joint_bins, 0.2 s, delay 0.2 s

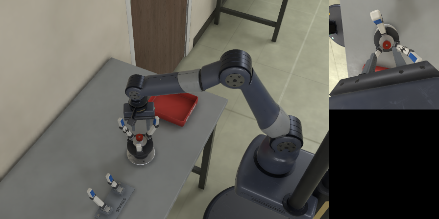R joints -19 42 65 0 73 78, 564 171 187, -1 0 -100, 86 50 -1, 45. Torso joints 542. Camera 91 885 1315, 29 -57 -77, -89 -46 0

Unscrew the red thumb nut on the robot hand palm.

128 135 130 127 120 165 103 128
